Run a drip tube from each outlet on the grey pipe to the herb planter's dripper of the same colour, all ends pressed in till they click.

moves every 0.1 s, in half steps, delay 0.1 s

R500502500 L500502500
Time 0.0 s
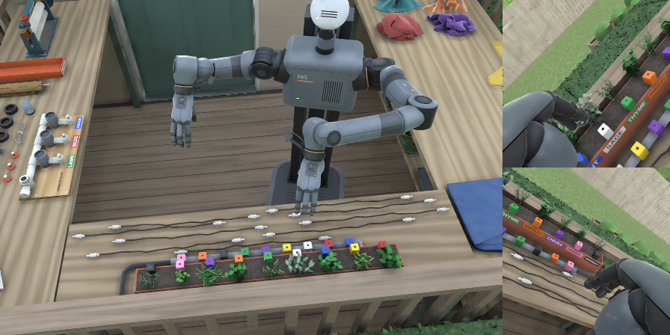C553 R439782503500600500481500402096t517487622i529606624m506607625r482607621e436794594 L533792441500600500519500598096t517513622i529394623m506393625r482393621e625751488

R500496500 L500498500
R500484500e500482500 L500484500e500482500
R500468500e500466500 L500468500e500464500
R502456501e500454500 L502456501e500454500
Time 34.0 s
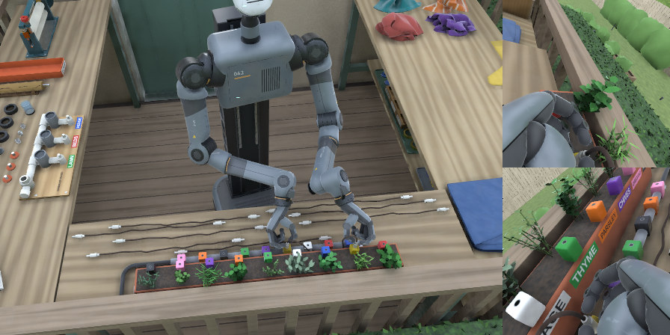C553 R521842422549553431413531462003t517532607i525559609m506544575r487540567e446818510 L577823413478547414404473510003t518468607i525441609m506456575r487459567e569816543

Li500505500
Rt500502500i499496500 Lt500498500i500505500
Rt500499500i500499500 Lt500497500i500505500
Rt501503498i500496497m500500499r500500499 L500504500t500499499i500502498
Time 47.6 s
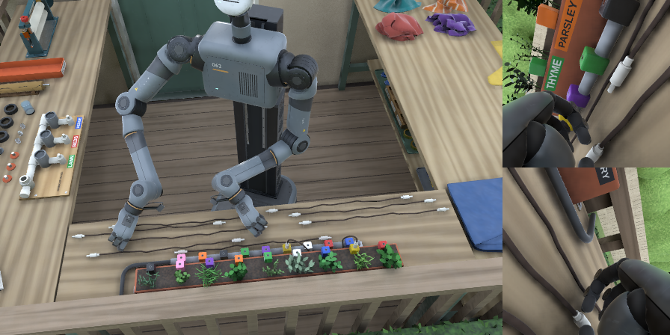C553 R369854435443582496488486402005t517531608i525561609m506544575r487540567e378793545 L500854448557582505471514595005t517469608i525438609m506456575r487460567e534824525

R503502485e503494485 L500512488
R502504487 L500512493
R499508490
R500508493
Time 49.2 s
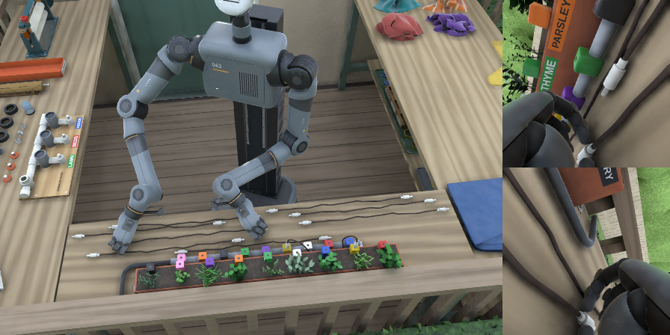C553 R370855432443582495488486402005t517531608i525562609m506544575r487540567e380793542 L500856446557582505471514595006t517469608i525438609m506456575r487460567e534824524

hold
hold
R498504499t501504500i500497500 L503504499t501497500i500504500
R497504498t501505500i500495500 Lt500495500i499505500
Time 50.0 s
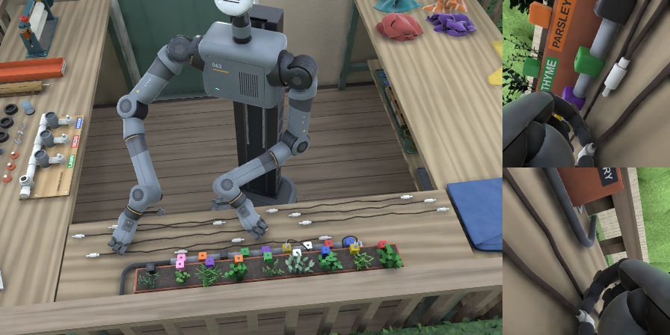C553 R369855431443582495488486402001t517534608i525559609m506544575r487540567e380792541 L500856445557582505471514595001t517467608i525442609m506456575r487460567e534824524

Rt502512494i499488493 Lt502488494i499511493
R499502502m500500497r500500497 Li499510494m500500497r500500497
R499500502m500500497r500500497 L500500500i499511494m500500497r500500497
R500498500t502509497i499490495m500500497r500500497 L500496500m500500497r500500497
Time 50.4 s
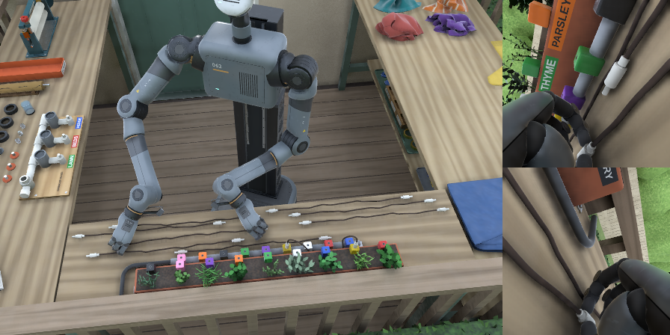C553 R369855432443582495488486402000t517535606i525558609m506544572r487540564e380792542 L500856446557582505471514595000t517465606i525442609m506456572r487459564e534824524

R500494500t502505499i500493497m500500497r500500497 L500492500t502492497i499510494m500500497r500500497
R498490499t502504499i500494497m500500497r500500497 L500490500t502495499i499507496m500500497r500500497
R498488499m500500497 L500490500t502497499i500505497m500500497
R500488500m500500497r500501498 L501490498m500500497r500499497
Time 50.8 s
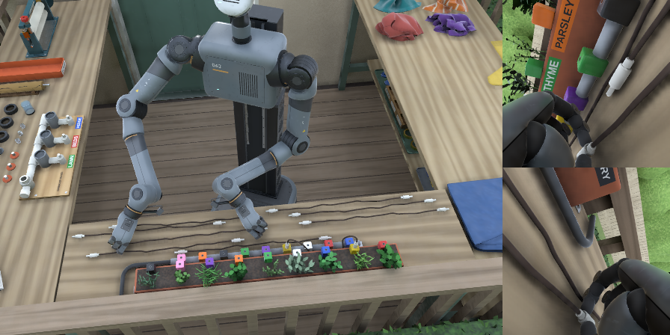C553 R369854432443582495488486402000t517535607i525558609m506544568r487540560e380792542 L500855446557582505471514595000t516465606i525443609m506456568r487459560e534824524

R500492500m500500497r500501498 L501494498m500500497
hold
L502502501m500499498r500499499
Rm500501499r500501499
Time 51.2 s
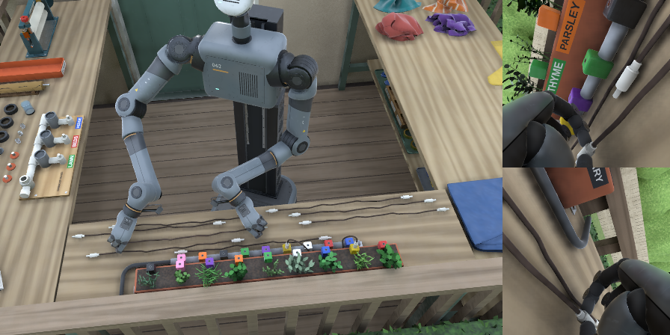C553 R369852432443582495488486402000t517535607i525558609m506544564r487541557e379791542 L500853445557582505471514595000t517466607i525443609m506456564r487458557e534824524

Rt501506498i499493496 L502500501t501495499i499507496r500499500
R500492500t501507497i499492495 L500492500t501493498i499508495
R500480500498500499500t501508497i499491495r500501500 L500482500499498502500t502493498
R500472500493506488500 L500474500492494512500t502492498i499509495
R500468500486514477500t502508497 L502468501486488522500
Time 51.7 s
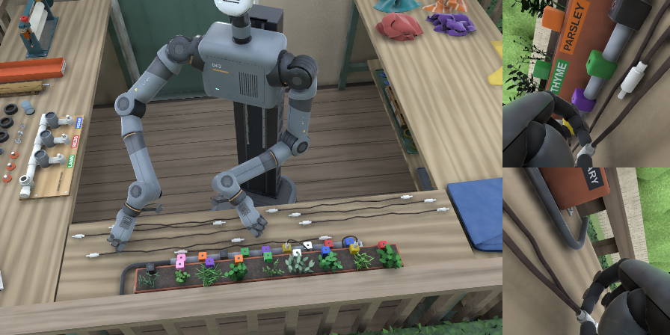C553 R369850431443582495488486402000t517535607i525558609m506545563r486542556e378791542 L500851445557582505471514595000t517465607i525443609m506455563r486457557e534824523

R501462498483518472500 L500464500483486527500
R502458497484518470500 L498460499481486528500e502502511
R506456494484518470500 L496458495481486528500
R510452492484518470500 L494456491483486527500
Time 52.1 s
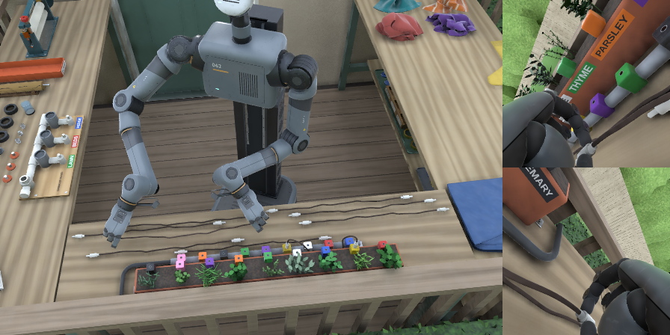C553 R370842431459591491473479406000t516536607i525558610m506545563r486543557e376790545 L500843445540591500459519589000t517465607i525442610m506455563r486457557e534824526

R514452490483518472500e494494501 L486456488483486527500
R518454488483518472500 L483456486483486527500
R523458484484518470500 L479460484481486528500
R526460481484518470500 L477464480481486528500
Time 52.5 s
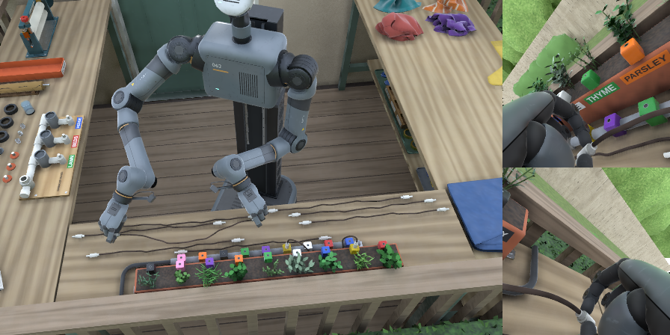C553 R373831429478596483456475414000t516536607i525558610m506545563r486543557e375789547 L496833442521597490446520582000t517465607i525442610m506455563r486457557e531824527

R529462481483518472500 L472468477481486528500
R532468480484518473500 L470472476483486527500
R536470478484518470500 L467476474483486527500e488494482
R536472478484518470500 L467480474481486528500t502492497i499511493e499494473
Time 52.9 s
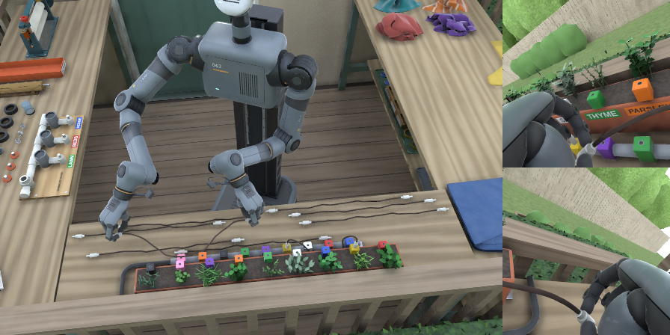C553 R380823424496596473439476424000t516536607i525558610m506545563r486543557e378792545 L490826437502598478433518572000t517465607i525442610m506455563r486457557e525823526

R537476476483518472500 L467486474481486528500t502490496i499512492e496496481
R538478475483518472500 L464490474481488528500t503489495i499514491e493496481
R537478476483518472500 L461496472481488528500t503490496i499512492e499494480
R537478476483518472500 L460502474481486528500t502493497i499510493r500500499e504494476
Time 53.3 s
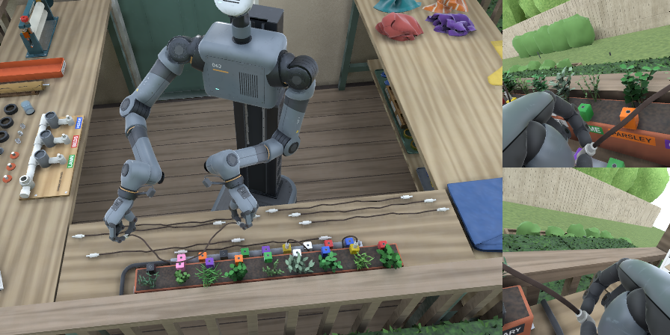C553 R388817419512591460425482436000t516536607i525558610m506545563r486543557e383795541 L482822431486593465423512563000t517465607i525443610m506455563r486457557e524822522

R540482476483518472500t503510496i499489493 L464516479483486527500i499511493e509496482
R541486474484518470500t503509496i499490494 L466528483481486528500i499510493e515498488
R541492474483518472500 L476538489481486528500e523502498
R540500476483518472500t502508497 L482544498483486530500e528504504
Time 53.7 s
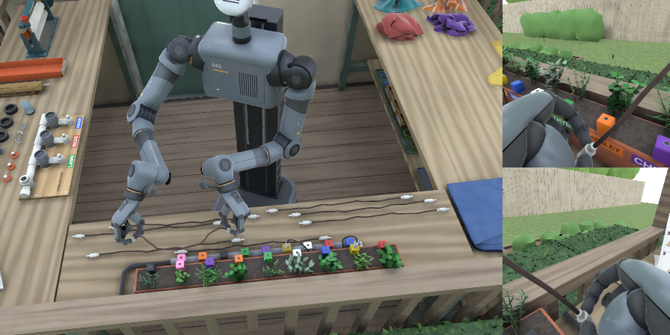C553 R397812413525581447415492449000t517536607i525558610m506545563r486543557e389799538 L473824425472582451415503553000t517465607i525443609m506455563r486457556e526821518

R535512480483516472500t503510496i499489493 L489544502483488530500e534504506
R528520480481516471500t502508497i499491495 L494540506481488528500e536504504
R519526486481518471500 L497540508483486527500e532504506
R513530492484518470500 L498536506483486527500e523504513
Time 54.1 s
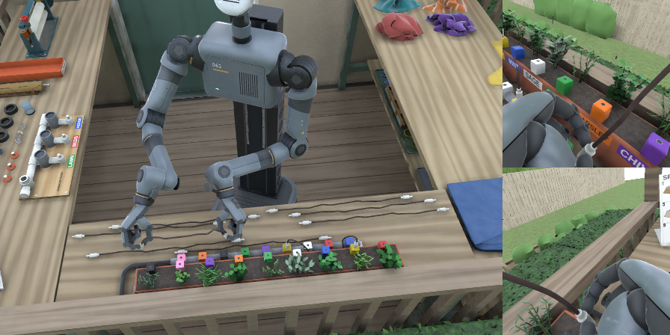C553 R404813407533566433408506460000t517536607i525558610m506545563r486543557e397804536 L470832425462568437411491545000t517465607i525443609m506455563r486457556e533822519

R508530495484518470500i499490494 L498530506483486530500e513506520
R506528499484518473500 L500528507484488528500
R502522501489510483500 L500520507489492517500
R500516500 L501514503
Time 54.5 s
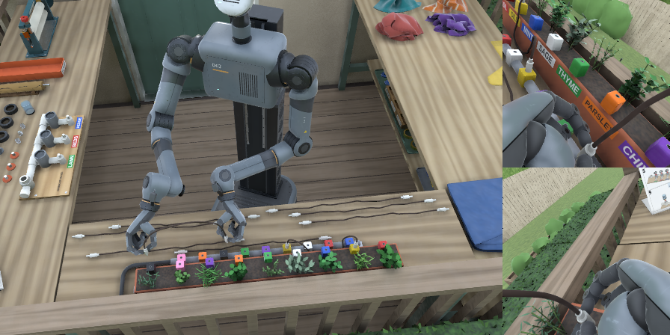C553 R406819406536550421407522471000t516536607i525558610m506545563r486543557e405809538 L470838426457551425410478537000t517465607i525443609m506455563r486457556e537824523

L500508500
L500504500
hold
Lt502493498
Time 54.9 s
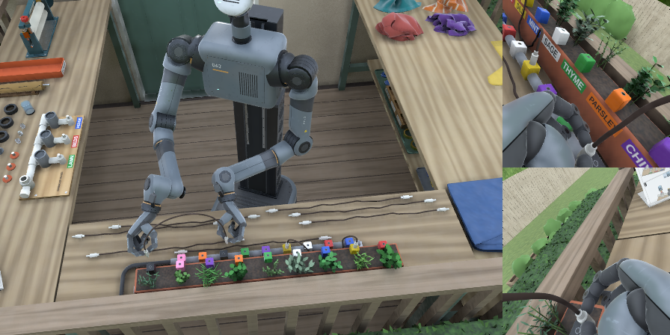C553 R406820406536548420407523472000t516536607i525558610m506545563r486543557e406810539 L470840426457548424410477536000t517465607i525443609m506455563r486457556e537824524

R500502500
L500502500
hold
hold
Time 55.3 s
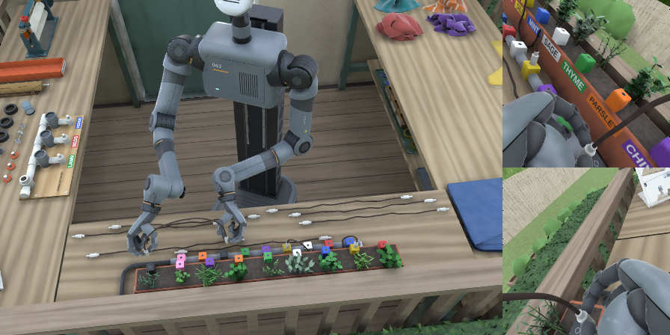C553 R406820406536548420407523472000t516536607i525558610m506545563r486543557e406810539 L470840426457548424410477536000t517465607i525443609m506455563r486457556e537824524

R505500489 L497502491
R507500478503502499500 L493502481
R505502482 L492504476502500501500
R501504491 L494506477
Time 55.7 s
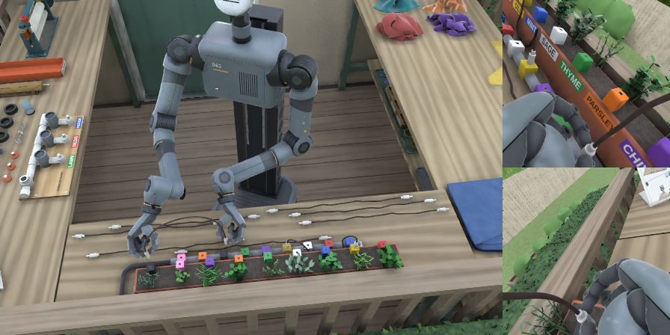C553 R407820403536548420407524472000t516536607i525558610m506545563r486543557e407809536 L469840424457548424410477536000t517465607i525443609m506455563r486457556e536823522

R503502488 L493504478
R506500480e500484478 L491502480
R507506478503500499500e503484478 L494508484502500501500
R504512483 L496512488
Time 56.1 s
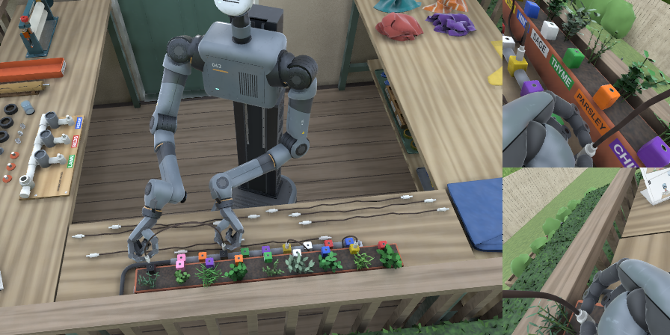C553 R408820400536549420407524473000t516536607i525558610m506545563r486543557e407807533 L467841419457549424410476536000t517465607i525443609m506455563r486457556e533822519

R504510491 L499510494
hold
hold
hold
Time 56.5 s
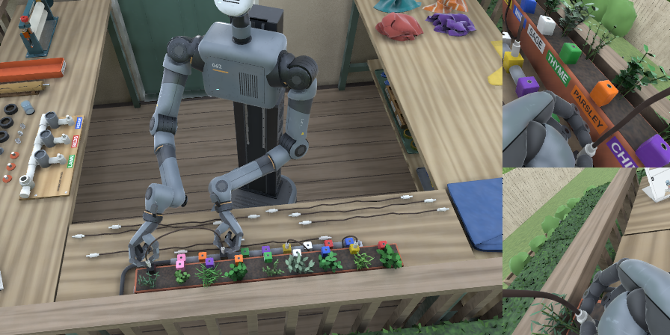C553 R409822397536550421407525473000t516536607i525558610m506545563r486543557e408805531 L467842417456549424410475536000t517465607i525443609m506455563r486457556e532822518

hold
hold
R498504499 L500504500
R497506501 L500504500
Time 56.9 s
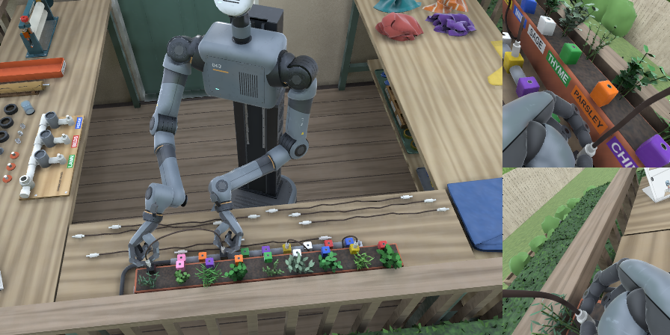C553 R409822398536550421407525473000t516536607i525558610m506545563r486543557e408806531 L467842418456549424410475536000t517465607i525443609m506455563r486457556e532822518

R499506502 L500504500
R500506500 L500506500t503494498i499510493
R500508500 L500508500
R501512498t503508497 L500512500
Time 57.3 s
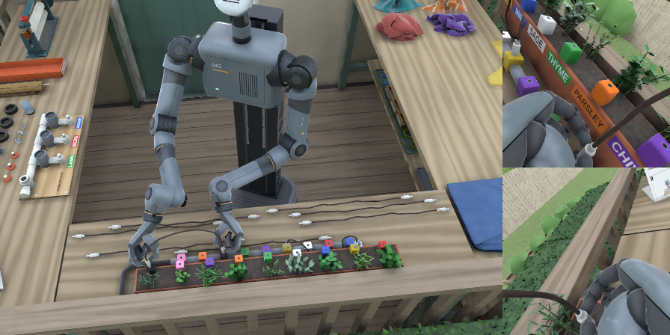C553 R408823398536550421407525473000t516536607i525558610m506545563r486543557e408806531 L467843418456549424410475536000t517465607i525443609m506455563r486457556e532822518

R500516500 L500516500
R500520500t503509496 L498520499t502492497i499511492r500500501
Rt503508496 L498516499t502490496i499512491
L498506499t502493498i499510493
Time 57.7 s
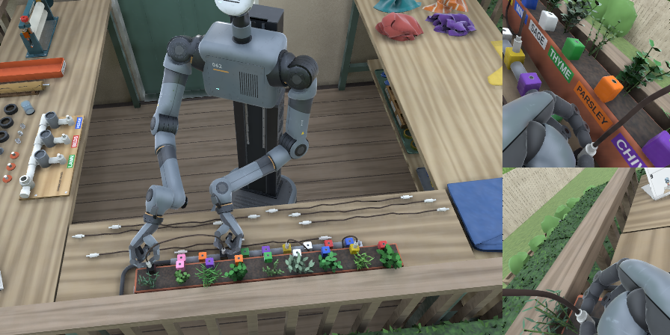C553 R408825398536550421407524473000t517535607i525558610m506545563r486543557e409806531 L467845417456549424410475536001t518466608i525443609m506455563r486457556e532822518

R500502500 Lt502492498i499511493
Lt502493498i499510493
hold
hold
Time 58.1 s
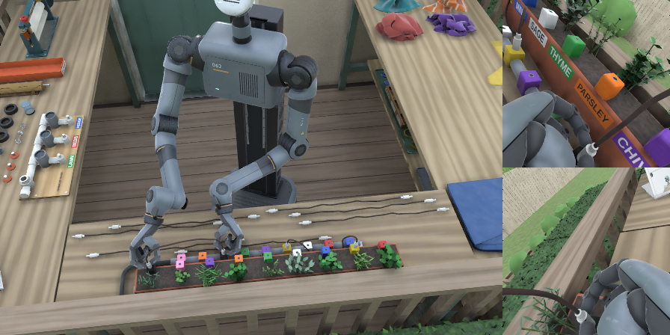C553 R408826397536550421407525473000t517535607i525558610m506545563r486543557e409806531 L467846417456549424410475536001t518466608i525443609m506455563r486457557e532822518

hold
R497500501
hold
hold
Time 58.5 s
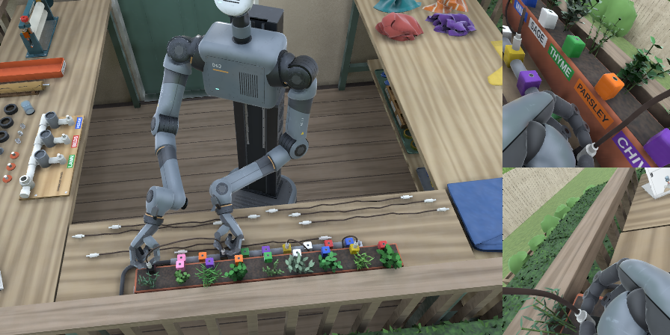C553 R408826397536550421407525473000t517535607i525558610m506545563r486543557e409806531 L467846417456549424410475536001t518466608i525443609m506455563r486457557e532822518

hold
R499504502t501504498i499495497 Lt501496499i500505497
R500506500t499500500i500499500 L497504501t500500501i500501500
R500506500t500499500i500501500 Lt500501500i500499500
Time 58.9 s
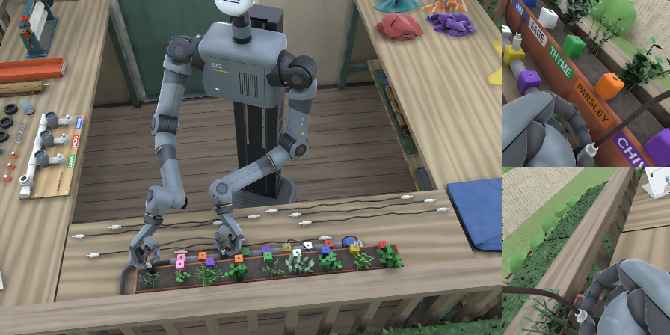C553 R408826398536550421407525473000t517535607i525558610m506545563r486543557e409806531 L467846417456549424410475536001t518466608i525443609m506455563r486457557e532822518

Rt500498500i500502500 L498504499t500502500i500498500
R500500500503498499500t500498500i500503500 L499500497503500502500t500503499i500498499
R498492499505498496500t500497500i500503500 L499492497506500502500t500503500i500497500
R498482499509500494500t500496500i500504500 L498484499509500504500t500503500i500497500e497498493
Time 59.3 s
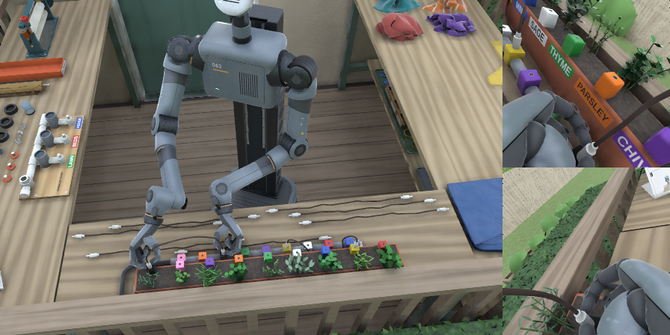C553 R408826398536550421407525473003t517533607i525560610m506545563r486543557e409806531 L466846417456549425410474536004t517468608i525441609m506455563r486457557e532822518

R500478500512500493500 L500480500513500506500t500501500i500497500m500501502r500501502
R500484500509500494500t500499500m500499502r500499502 L503486499m500501507r500501505
Ri500501499m500500506r500498506 L500496500m500502507r500502506
Ri500500499m500500506r500497507 Li500499500m500501507r500502506
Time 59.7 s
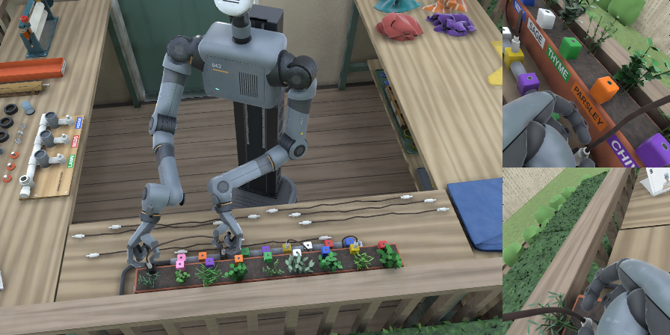C553 R408822398539553425408531474008t517529607i525563610m506545564r486543557e408804529 L466842417454553429411469534007t517470608i525438609m506456566r487458559e531822517

Rm500500506r500498506 Lm500500505r500501505
Rm500500505r500499504 Lm500499504
Rm500499505r500500503 Lr500500502
Rm500500503
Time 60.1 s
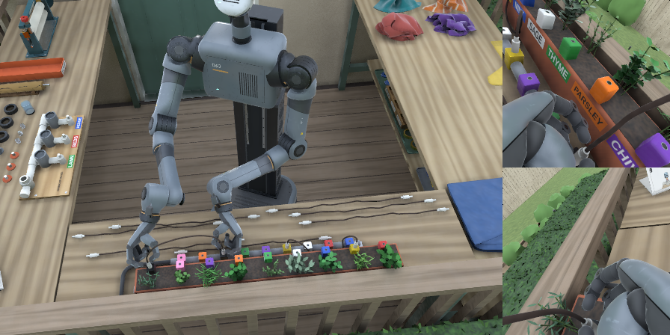C553 R408822398539553425409531475007t517530607i525563609m506544571r487540565e408804529 L466842417454553429411469534007t517470608i525437609m506456573r487460566e531822517

Lm500500501
Rt501501500i500498500m500500501 Lt500498500i500502500
R503504499t500504500i499495500 L502500501t500496500i500505500
L502498501t500496500
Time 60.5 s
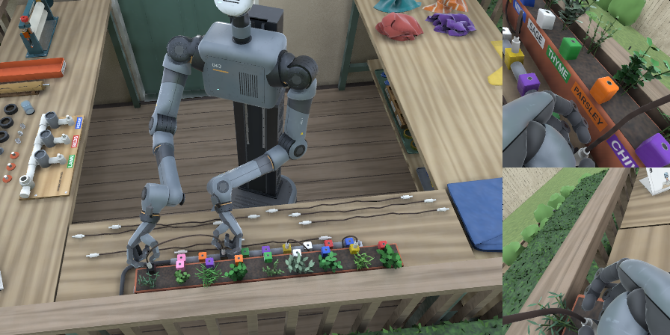C553 R408822398539553425408531475007t517530607i525563609m506544575r487540566e408804529 L466842417454553429411469534007t517470608i525437609m506456575r487460566e531822517

R503504499i500495500 L503500499t500497500i500505500
Rt500502500i499495500 L501504498t500498500i500505500
Rt500502500i499495500 L500504500t500498500i500505500
Rt500503500i499495500 Lt500497500i500505500
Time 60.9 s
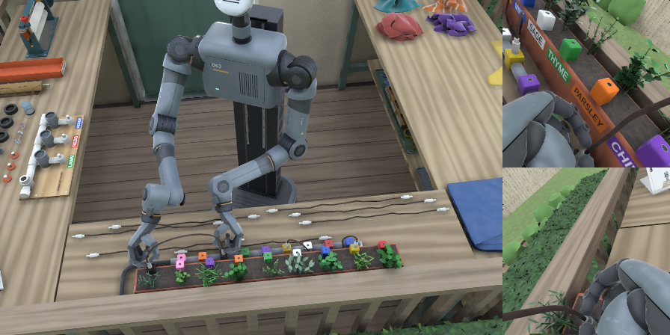C553 R409823397539553425408531475000t517534607i525557609m506544575r487540566e409804529 L467842417454553429411469534000t517466608i525443609m506456575r487460566e531822518

Rt500499500 Lt500499499i500502499
Rt501503498i500496497m500500499r500500499 L500504500t501493496i499506496m500500498r500499498
R500508500t502508496i500493494m500500497r500500497 L500508500t502486493i499513492m500500497r500500497
R500512500t502515493i499487491 L502512501t503484492i499514491
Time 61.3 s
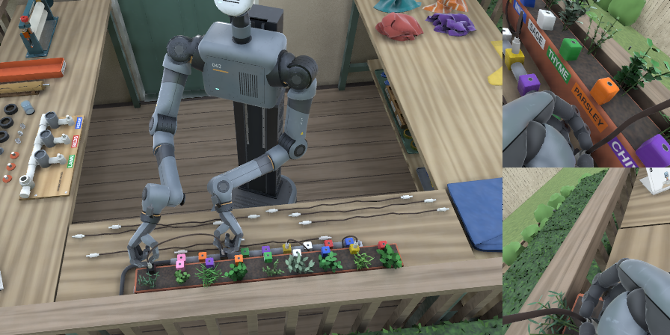C553 R408823397539553425408531475000t517534607i524553609m506544575r487540566e409804529 L466842417454553428411469534000t517465607i525446609m506456575r487460566e531822518

R499518502m500500497r500500497 L503520502m500500497r500500497
R499526502t503516493i499486491m500500497r500500497 L504528501m500500497r500500497
R496538502m500500497r500500497 L504538501m500500497r500500497
R493548503m500500497r500500497 L506546502t503484492m500500497r500500497
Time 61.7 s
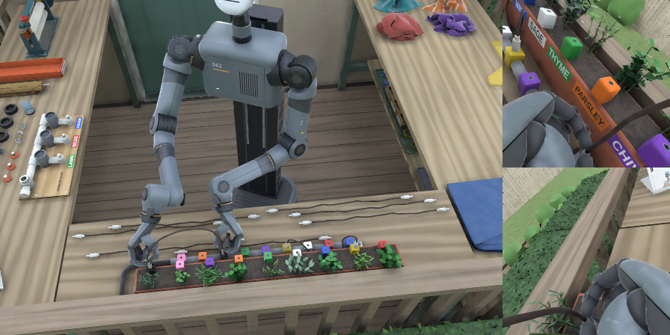C553 R409823397539552424409531474000t516535607i524553609m506544571r487540562e409804529 L466843417454552428411469534000t517465607i524447609m506456571r487460562e531822518

R493550503m500500497r500500497 L506548502
Lm500500497r500499497
R495548504t504516492i499486491m500500497r500501498
Lm500500497
